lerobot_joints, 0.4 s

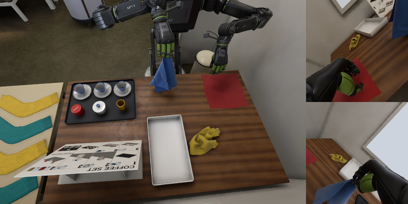R joints 103 45 -69 115 66 -85 57, 500 -126 311, 26 6 -96, 94 20 27, 0, tips 16 43 123, 21 55 126, 4 52 125, -12 49 122, -28 51 109. L joints 86 58 -82 127 58 -75 63, 454 176 119, 2 -2 -100, -99 17 -3, 28, tips 15 -25 124, 21 -68 125, 4 -69 125, -13 -69 121, -27 -71 109. Torso joints 318. Base. Camera 987 -245 802, -44 5 -90, 9 100 1
{"right_j1.pos": 102.6, "right_j2.pos": 44.7, "right_j3.pos": -69.1, "right_j4.pos": 115.1, "right_j5.pos": 66.3, "right_j6.pos": -85.1, "right_j7.pos": 57.2, "right_grip.pos": 0, "right_thumb_x.pos": 15.7, "right_thumb_y.pos": 42.7, "right_thumb_z.pos": 122.8, "right_index_x.pos": 20.6, "right_index_y.pos": 55.4, "right_index_z.pos": 125.8, "right_middle_x.pos": 3.9, "right_middle_y.pos": 52.5, "right_middle_z.pos": 124.5, "right_ring_x.pos": -12.4, "right_ring_y.pos": 48.7, "right_ring_z.pos": 121.8, "right_little_x.pos": -27.8, "right_little_y.pos": 50.5, "right_little_z.pos": 109.3, "left_j1.pos": 86.0, "left_j2.pos": 57.8, "left_j3.pos": -81.8, "left_j4.pos": 127.1, "left_j5.pos": 57.9, "left_j6.pos": -75.2, "left_j7.pos": 62.6, "left_grip.pos": 29, "left_thumb_x.pos": 15.1, "left_thumb_y.pos": -25.4, "left_thumb_z.pos": 124.1, "left_index_x.pos": 20.7, "left_index_y.pos": -68.4, "left_index_z.pos": 125.0, "left_middle_x.pos": 4.2, "left_middle_y.pos": -68.7, "left_middle_z.pos": 125.1, "left_ring_x.pos": -12.5, "left_ring_y.pos": -69.2, "left_ring_z.pos": 121.5, "left_little_x.pos": -27.3, "left_little_y.pos": -71.2, "left_little_z.pos": 109.4, "t1.pos": 317.5, "forward.pos": 0.0, "left.pos": 0.0, "turn_left.pos": 0.0}

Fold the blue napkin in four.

{"right_j1.pos": 105.2, "right_j2.pos": 41.4, "right_j3.pos": -68.6, "right_j4.pos": 113.2, "right_j5.pos": 64.8, "right_j6.pos": -87.4, "right_j7.pos": 58.9, "right_grip.pos": 0, "right_thumb_x.pos": 17.1, "right_thumb_y.pos": 57.6, "right_thumb_z.pos": 116.7, "right_index_x.pos": 20.0, "right_index_y.pos": 43.3, "right_index_z.pos": 120.7, "right_middle_x.pos": 4.5, "right_middle_y.pos": 49.5, "right_middle_z.pos": 123.2, "right_ring_x.pos": -12.4, "right_ring_y.pos": 48.6, "right_ring_z.pos": 121.8, "right_little_x.pos": -27.7, "right_little_y.pos": 50.5, "right_little_z.pos": 109.3, "left_j1.pos": 86.0, "left_j2.pos": 57.8, "left_j3.pos": -81.8, "left_j4.pos": 127.1, "left_j5.pos": 57.9, "left_j6.pos": -75.1, "left_j7.pos": 62.6, "left_grip.pos": 29, "left_thumb_x.pos": 15.3, "left_thumb_y.pos": -25.2, "left_thumb_z.pos": 124.1, "left_index_x.pos": 20.7, "left_index_y.pos": -68.4, "left_index_z.pos": 125.0, "left_middle_x.pos": 4.2, "left_middle_y.pos": -69.0, "left_middle_z.pos": 125.3, "left_ring_x.pos": -12.6, "left_ring_y.pos": -69.9, "left_ring_z.pos": 121.6, "left_little_x.pos": -27.1, "left_little_y.pos": -71.5, "left_little_z.pos": 109.4, "t1.pos": 317.9, "forward.pos": 0.2, "left.pos": -0.2, "turn_left.pos": 0.0}
